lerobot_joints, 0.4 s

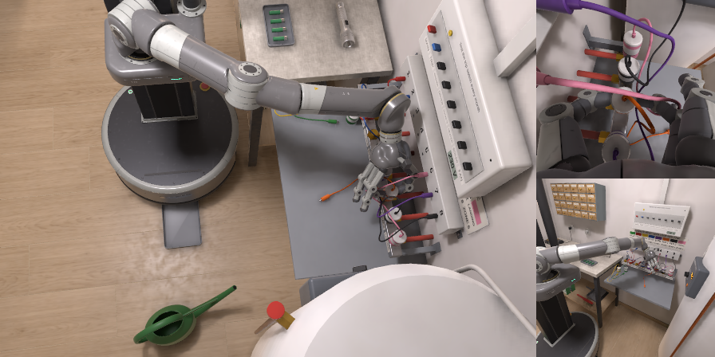R joints -42 78 64 50 96 -91 27, 576 687 157, 72 6 -70, 12 -99 3, 32, tips 0 -32 159, 30 95 177, 0 24 160, -30 94 177. Torso joints 736. Base. Camera 955 191 1597, -30 9 -95, 11 99 6
{"j1.pos": -42.1, "j2.pos": 77.9, "j3.pos": 64.3, "j4.pos": 49.9, "j5.pos": 96.3, "j6.pos": -91.3, "j7.pos": 26.6, "grip.pos": 21, "thumb_x.pos": 0.0, "thumb_y.pos": -31.7, "thumb_z.pos": 158.6, "index_x.pos": 30.3, "index_y.pos": 95.0, "index_z.pos": 176.6, "middle_x.pos": 0.0, "middle_y.pos": 23.9, "middle_z.pos": 159.5, "ring_x.pos": -30.3, "ring_y.pos": 94.3, "ring_z.pos": 176.6, "t1.pos": 736.0, "forward.pos": 0.0, "left.pos": 0.0, "turn_left.pos": 0.0}

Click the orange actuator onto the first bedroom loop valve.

{"j1.pos": -42.0, "j2.pos": 77.9, "j3.pos": 64.2, "j4.pos": 50.1, "j5.pos": 96.4, "j6.pos": -91.4, "j7.pos": 26.8, "grip.pos": 11, "thumb_x.pos": 0.0, "thumb_y.pos": -11.6, "thumb_z.pos": 148.6, "index_x.pos": 30.3, "index_y.pos": 95.5, "index_z.pos": 176.0, "middle_x.pos": 0.0, "middle_y.pos": -7.1, "middle_z.pos": 142.5, "ring_x.pos": -30.3, "ring_y.pos": 94.0, "ring_z.pos": 176.8, "t1.pos": 736.0, "forward.pos": 0.0, "left.pos": 0.0, "turn_left.pos": 0.0}
